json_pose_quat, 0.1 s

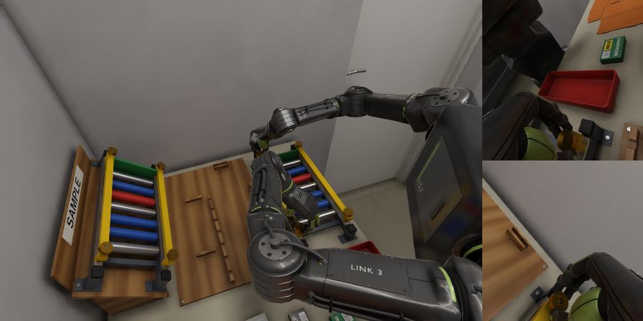R 531 -295 97, 0 0 -100, 80 -60 0, 17, tips 15 30 124, 24 63 125, 5 63 124, -9 41 57, -21 41 52. L 340 -21 95, 0 -1 -100, 99 -13 0, 18, tips 15 -30 124, 24 -64 126, 6 -62 124, -10 -41 57, -21 -40 52. Base. Camera 329 420 782, 26 -67 -70, -95 -31 -6
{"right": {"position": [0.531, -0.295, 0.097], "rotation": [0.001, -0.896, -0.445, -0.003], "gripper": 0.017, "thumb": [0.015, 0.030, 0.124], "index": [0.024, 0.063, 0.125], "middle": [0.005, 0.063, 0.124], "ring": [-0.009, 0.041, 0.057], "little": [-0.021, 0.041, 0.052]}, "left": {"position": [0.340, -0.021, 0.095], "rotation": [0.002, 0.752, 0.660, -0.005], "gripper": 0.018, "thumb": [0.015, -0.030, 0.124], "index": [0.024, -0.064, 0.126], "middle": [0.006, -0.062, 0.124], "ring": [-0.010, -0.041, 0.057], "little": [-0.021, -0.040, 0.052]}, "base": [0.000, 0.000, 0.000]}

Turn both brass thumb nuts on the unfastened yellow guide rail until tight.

{"right": {"position": [0.531, -0.294, 0.097], "rotation": [-0.002, -0.950, -0.312, 0.000], "gripper": 0.003, "thumb": [0.020, 0.062, 0.110], "index": [0.020, 0.044, 0.118], "middle": [0.005, 0.048, 0.117], "ring": [-0.010, 0.042, 0.057], "little": [-0.021, 0.040, 0.052]}, "left": {"position": [0.340, -0.021, 0.096], "rotation": [0.000, 0.838, 0.545, 0.001], "gripper": 0.003, "thumb": [0.018, -0.060, 0.112], "index": [0.021, -0.047, 0.120], "middle": [0.006, -0.051, 0.119], "ring": [-0.011, -0.042, 0.057], "little": [-0.021, -0.041, 0.051]}}
